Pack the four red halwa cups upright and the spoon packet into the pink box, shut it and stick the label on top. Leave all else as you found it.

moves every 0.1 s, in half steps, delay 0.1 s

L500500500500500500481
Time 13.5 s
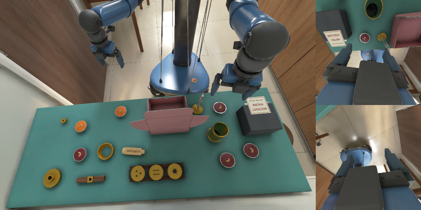C565 R430643373500600500402500522094e461604444 L549621311500600500402500522094e565586386

L501500511494500501500
L507500528486500503500
L512500546478500506500
L514498558472500507500
L514498566470500508500
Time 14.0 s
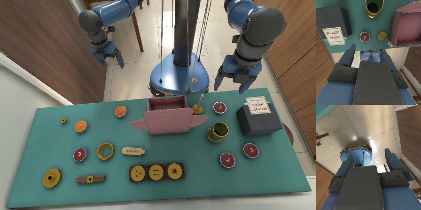C565 R430644373500600500402500522094e461604444 L551621320496599484402500522075e568596401

L513498564472500507500
L511496551475500505500
L509498536481500504500
L505500520489500501500
L502500508
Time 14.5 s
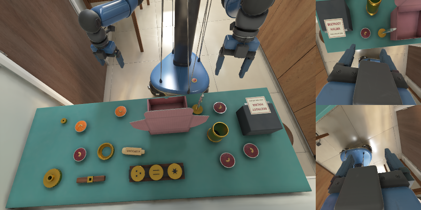C565 R430644373500600500402500522094e461603444 L554620333492593463402500522075e572605423

hold
hold
hold
B503498502
B508495505
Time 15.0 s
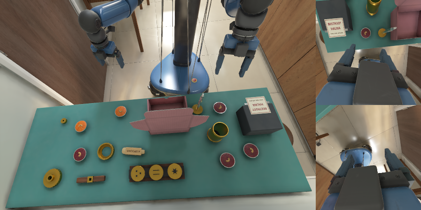C565 R430643372500600500402500521094e461604444 L554620333492593464402500521075e572605423

B513492509
L496502497500500500500 B518489512
B522487514
L498502496 B526485517
B530483520
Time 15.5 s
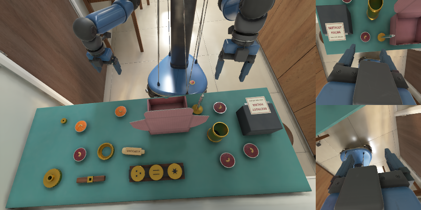C565 R426644359500600500401500517094e454604431 L553620325494593463401500517075e566605416

B532481522
B534479522
B535479523
B537479524
B537479524
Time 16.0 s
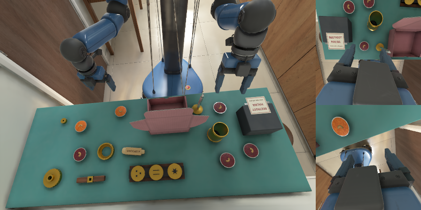C565 R422644333500600500400500508094e443604408 L551620311497593463400500508075e557605403

B535479524
B534480523
B532481521
B529483519
R501498502 B525485517
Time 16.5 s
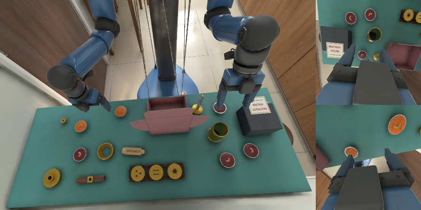C565 R420644309500600500400500499094e435603385 L550620298500593463400500500075e548605390

B521487514
B517490512
B512493509
B507495505
hold
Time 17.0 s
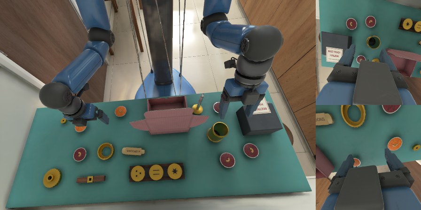C565 R420644297500600500400500495094e432604374 L551621291502593463400500495075e545605383

hold
hold
hold
hold
hold
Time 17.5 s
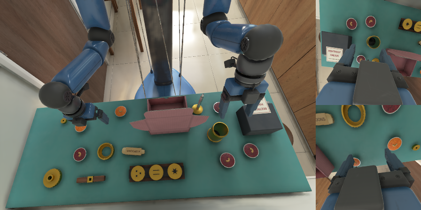C565 R420643298500600500400500495094e432604374 L551620292502593463400500495075e545605383

hold
hold
hold
E503503
E519520
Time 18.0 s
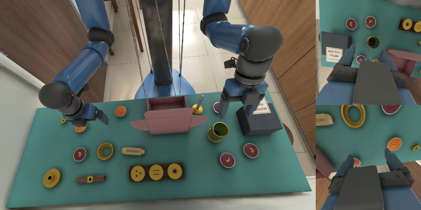C565 R420643298500600500400500495094e432604374 L551620292502593463400500495075e545605383

E542546
E561566
E561567
E542546
hold
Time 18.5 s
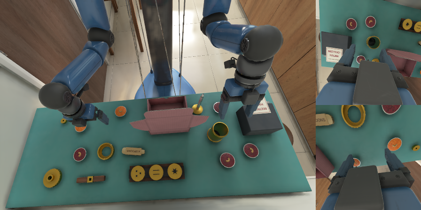C565 R420643297500600500400500495094e432604374 L551620292502593463400500495075e545605383

hold
hold
hold
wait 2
R485500477492500500481 L505518518500496500500
R468502451484500499500 L508540538502492500500
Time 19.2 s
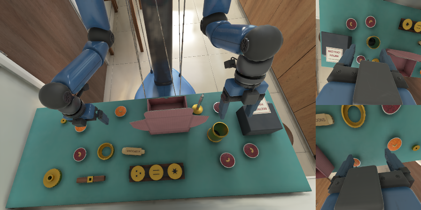C565 R419644295500600498400500495094e431603374 L551622293502593463400500494075e545605385

R453504432476500499500 L512558557502488500500
R443504419470498499500 L515568567502484500500
R442504415470498499500 L515570569502484500500
R445502420472500499500 L515566565502486500500
R459500436478500499500 L512552551502488500500
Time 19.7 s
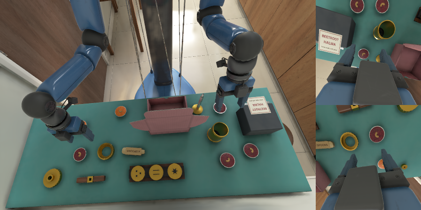C565 R406645276502597476400501494075e426600366 L555638309506594465402500482075e543607407

R472500457484500501500 L509536534502492500500
R485500477490500502500 L505520518
R494500492 L502506506500498500500
hold
R500498500
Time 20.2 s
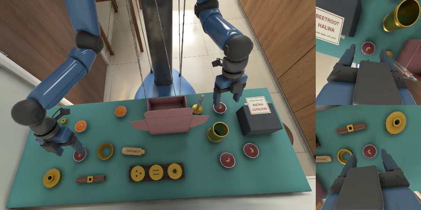C565 R400645268502594466400500494075e424599363 L556645315508594466403500477075e542607413

hold
L500500500
L500504500500500500497
L496524502
L494546502
L494560502
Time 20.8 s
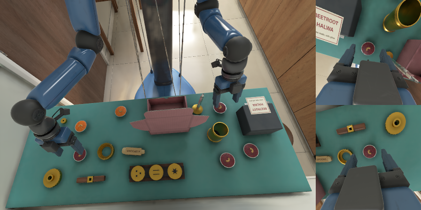C565 R401645268502594466400500494075e424599364 L555651315508594467403500477073e542607414

L496564502500500500497
L498552502
L500534500500500500497
L500516500
hold
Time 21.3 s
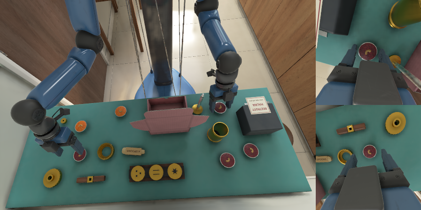C565 R401645268502594466400500494075e424599364 L555663315508594467403500477067e542607415

hold
L500500500500500500497
hold
L500498500500500500497
hold
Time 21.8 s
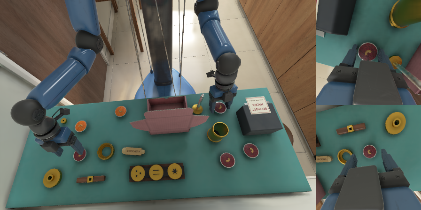C565 R400645268502594466400500494075e424599364 L555663315508594467403500477061e542607415

L500500500500500500497
hold
L500498500500500500497
hold
L500500500500500500497
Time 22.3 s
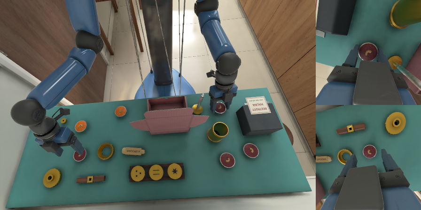C565 R401645268502594466400500494075e424599364 L555663315508594467403500477055e542607414

hold
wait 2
L500470502
L500438502
L500414500
L500398500
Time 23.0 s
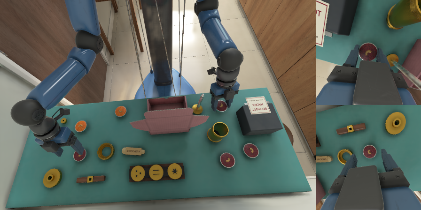C565 R401645268502594466400500494075e424599364 L555654316508594467403500477054e542607414

L500390500
L500392498
L492400498
L480410495500502500500
L456434488500504500500
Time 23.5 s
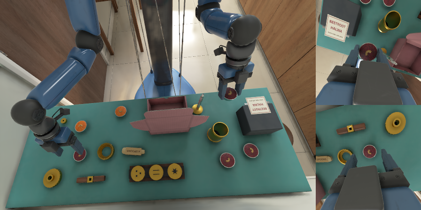C565 R401645268502594466400500494075e424599364 L554625315508594466403500477054e543607404

L433458483500504500500
L413478480500506500500
L399492478500508502500
L393500475500508502500
L393500473500506500500
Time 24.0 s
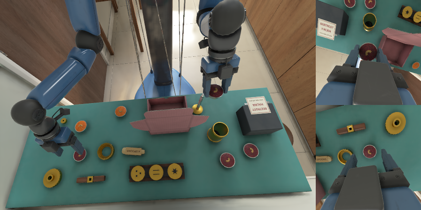C565 R400645268502594466400500494075e424599364 L531617310506594466402500482054e541607394

L399504476500506500500
L407514478500508502500
L425536483500508502500
L448556488500508502500
L474578495500508502500
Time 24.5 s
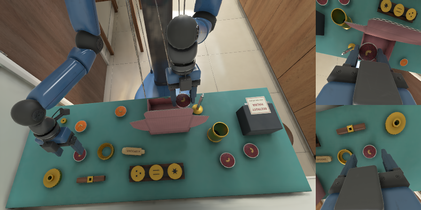C565 R400645268502594466400500494075e424599364 L507622304504594466401501489054e535605388

L492590500500508500500
L500578500
L500554500500504502500
L500528500
L502510500
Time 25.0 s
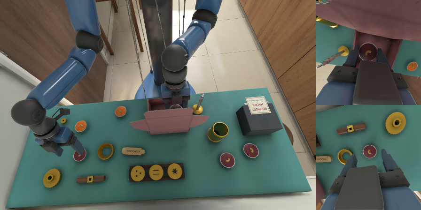C565 R401645268502594466400500494075e424599364 L504641304502594466400500494054e537606393

hold
hold
hold
L501516488
R500504500500500500497 L501538476500502500500
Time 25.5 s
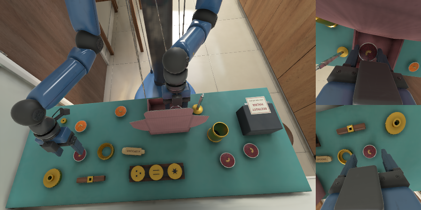C565 R401645268502594466400500494075e424599364 L504643303502594466400500494054e537606393

R498526498500500500496 L501554478
R498548496 L499562484
R498560498 L500558492
R498564498 L500546500
R498552500500500500497 L500536502
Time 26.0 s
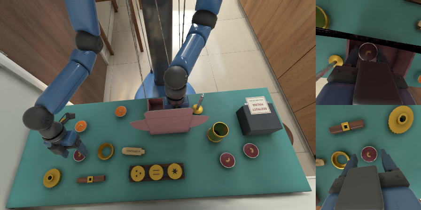C565 R400658267502594466400500494071e424599363 L504659299502594466400500495054e537606391

R500534500 L500526502
R500516502
L500502500
L500500500
R500500500500500500497 L500500500500500500507
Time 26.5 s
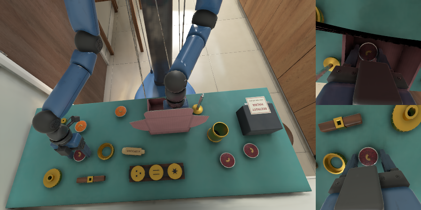C565 R400663267502594466400500494068e423599363 L504662299502594466400500495054e537606391

R500500500500500500496
R500500500500500500497
hold
R502498500500500500497
hold
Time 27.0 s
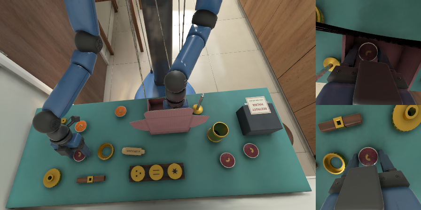C565 R400663267502594466400500494059e424599363 L504662299502594466400500495061e537606391

R500500500500500500497
hold
R500498500500500500497
hold
hold
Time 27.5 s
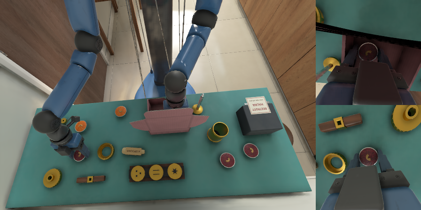C565 R400663267502594466400500494054e424599363 L504662299502594466400500495061e537606391

R500500502498500500497
hold
R500500500500500500500
hold
R500494500 L500494500
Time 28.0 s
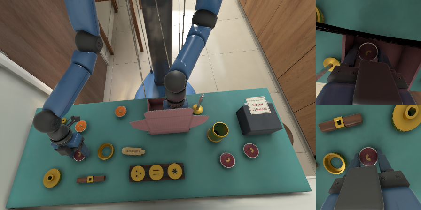C565 R400663267502594466400500494053e424599363 L504662299502594466400500495061e537606391

R500472500 L500470500
R500446502 L500442502
R508426504 L500416502
R519422513 L500400500
R541442526 L500392500
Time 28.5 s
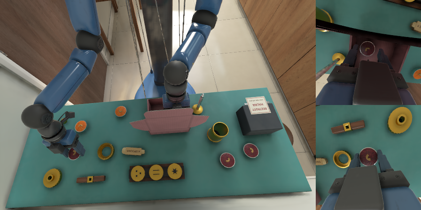C565 R402648268502594465400500494053e425600365 L504645299501594466400500495061e537606390

R562468541 L506396500500500500514
R578484549 L524414503502496500500
R586494556 L548438510504492500500
R590498558 L575468515504488500500
R590496558 L599490520506482502500
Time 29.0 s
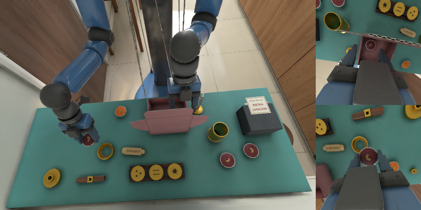C565 R423643282502594466400500494053e433605380 L514624301503595468401499490075e537605387

R590496558 L609500521506480502500
R588498556 L607502521506482502500
R590498554 L605500519506482502500
R590498550 L600500512506480500500
R590498542 L582500494506480500500
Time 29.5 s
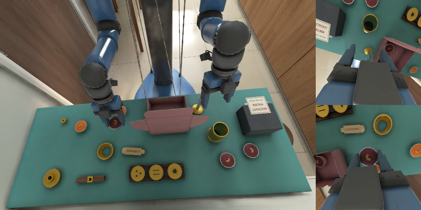C565 R448642298501594465400499494053e436607395 L544624306505596474404497472075e543606391

R595498532 L559500469506482502500
R599500520 L533502437506482502500
R600500510 L512502412506482500500
R600500502500502498500 L498500398506482500500
R594500498 L493498394506482502500
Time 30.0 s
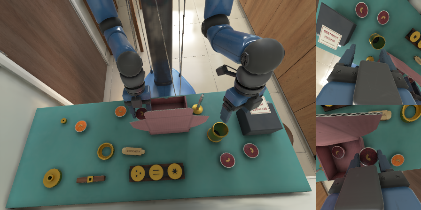C565 R475642303501594465400500495053e439607392 L552625288507598481411498455075e545601371

R574500499 L493498394506482502500
R550498500 L495500396504482502500
R526498499 L500512408504480502500
L503530426504482502500
R500500500 L504560458504482502500
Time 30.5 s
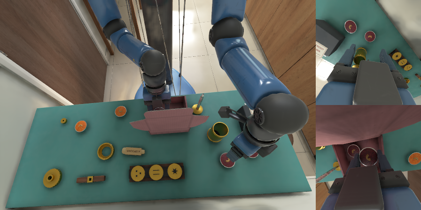C565 R488642303501594465400500495053e443606388 L552628261508599489420499440075e545586346

L501584488504482502500
L500578502502488502500
L500554504502492502500
L500528504
hold
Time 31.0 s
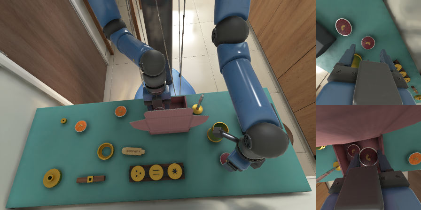C565 R488642303502594465400500495053e443606388 L552645260507599493427500432075e545584344

L500502500
L500500500
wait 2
R503516488500498500500
R503538476 L500504500500500500497
R501554476500498500500 L500526498
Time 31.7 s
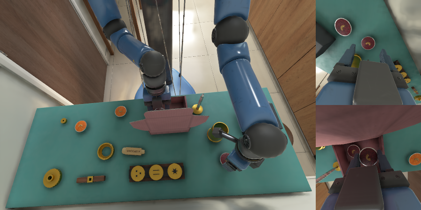C565 R488645301502594466400500494053e444606386 L552645260507599492427500432075e545585344

R501562484 L500548498
R502556494 L502562500
R502546500 L502564500
R500534502 L500552500498500500497
R498524502 L500534500
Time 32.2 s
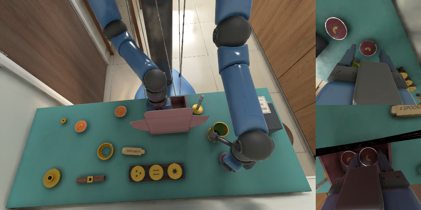C565 R488660298502594466400500494053e444606386 L553660260507599493427500432069e545582341

R498514500 L500516502500500500497
R500504500
hold
R500500500500500500508 L500500500500500500497
hold
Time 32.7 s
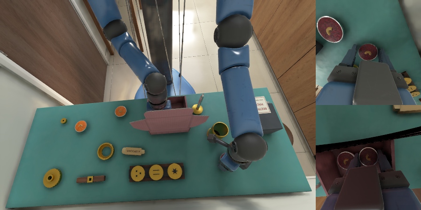C565 R488663298502594466400500494053e444606386 L552663260507599492427500431063e546581341

L500498500500500500497
hold
L500500500500500500497
hold
L500500500500500500497
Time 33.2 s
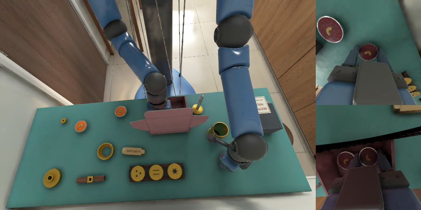C565 R488663298502594466400500494057e444606386 L553663260507599493427500431057e546581341

hold
L500498500500500500497
hold
hold
R500468500 L500472500
R500438500 L500444502
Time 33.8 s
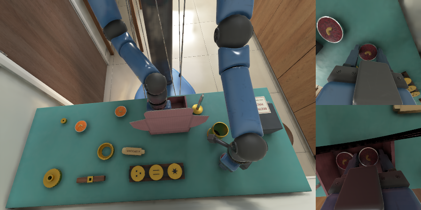C565 R488660298502594466400500494061e444606386 L553661260507599493427500431053e546582341

R500416502500498500500 L506426508500502500500
R496408504500496500497 L513418517500506500500
R480426503500488500500 L529428533500514500500
R464454504500480500500 L544446552500520500500
R452480506500470502500 L547462568500522500500
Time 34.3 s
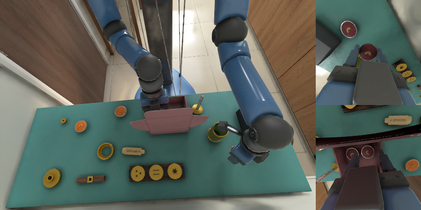C565 R484640299506594466401500485058e443606386 L559642267506599491421500439053e548590351

R442494507500464502497 L543472580502522500500
R438500509502464500500 L530482591502516500500
R438500509500464500500 L514490597500510500500
R440500507500464500500 L498496600
R440500509500464502500 L484500599
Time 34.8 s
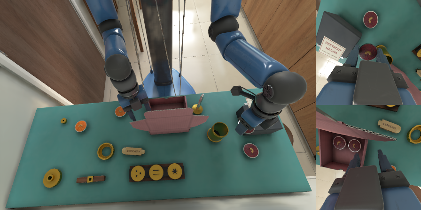C565 R467639301517594470413501452055e437607392 L565637291505599490414499450053e549601373

R438500507500462502500 L470502597
R440500505500462500500 L460502594
R450500498500464500500 L452502594
R461500486500464502500 L448502592502502500500
R473500469500462502500 L448502582502506500500
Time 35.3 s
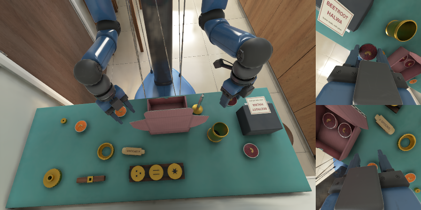C565 R452639300527594479438500421055e436607390 L552637320505599490413500451053e544607398

R486500453500462502500 L451502572502510500500
R494500444500464500500 L453502558502518500500
R499500440500464500500 L452502544500526500500
R501498438500464500500 L441502529500524500500
R501498440500464502500 L429500517502518500500
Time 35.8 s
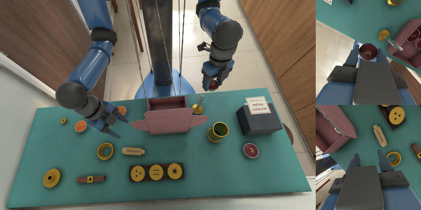C565 R451640285533594489467500406055e434602370 L539637332504599490406500466053e544607413

R501500442500464502500 L416500504502512502500
R506504446500464500500 L404502490500508502500
R518514459500464500500 L407506472500510502500
R527522473498466500500 L416512456500514502500
R527522487498474500500 L426516443500520502500
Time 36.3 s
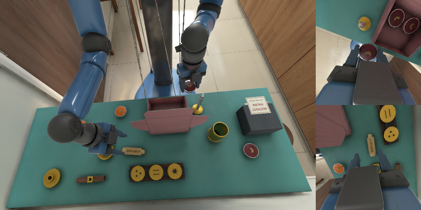C565 R455643272534594501504500400055e435594352 L513639326502599490402500479053e543607403

R522518495500482500500 L437518435500524500500
R512510497 L452514446500520500500
R504502498500498500500 L470510463500514502500
L485504479500508502500
L494500492
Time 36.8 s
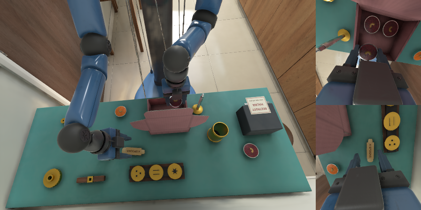C565 R457645271534594504510500400055e436592349 L504642315501599490400500493053e537606391

hold
hold
hold
hold
L500520502500502500500
L500542502500504500500
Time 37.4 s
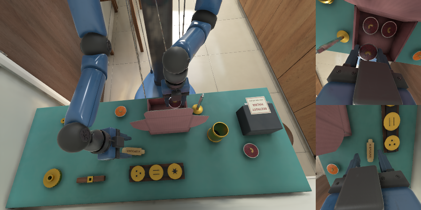C565 R457645272534594504509500400055e436592350 L504643315501599489400500493053e537606391

L500556502
L500562500
L500556500
L500542502
L500530502
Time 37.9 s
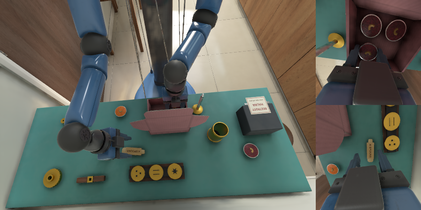C565 R457645272534594503509500400055e436592350 L504658315501599490400500495053e538606393

R500500502 L500522500498500500508
L500512500
L500504500500500500500
hold
hold
